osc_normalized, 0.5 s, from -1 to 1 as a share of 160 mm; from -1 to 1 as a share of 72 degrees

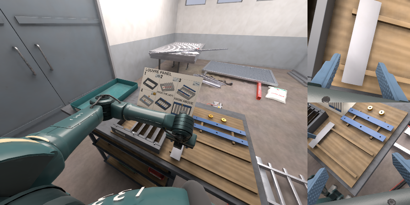R 348 -391 289, 53 48 -70, 64 -77 -5, 110. L 409 -1 89, 33 -4 -94, -14 -99 0, 62. Base. Camera 111 28 539, 75 26 -61, 32 -95 0

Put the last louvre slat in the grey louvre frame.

[0.000, 0.000, 0.000, 0.000, 0.000, 0.000, -1.00, 0.260, -0.046, -0.280, 0.002, 0.000, -0.009, -0.13, 0.000, 0.000, 0.000]
